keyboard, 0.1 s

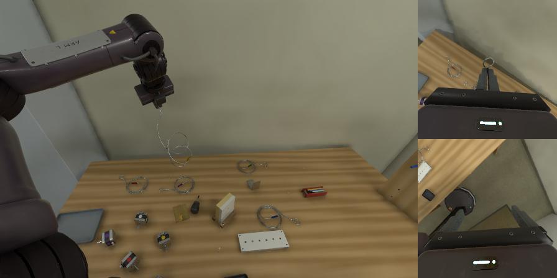R 600 198 -77, 1 100 0, 88 -1 -47, 110. L -187 287 591, -17 80 58, 85 -18 50, 3. Base. Head 28 37. Camera 1461, 0 60 80, 100 -1 0

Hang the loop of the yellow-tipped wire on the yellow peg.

R> d2 f1 w1 L> d2 w1 x3 B 15 -17 -1.9
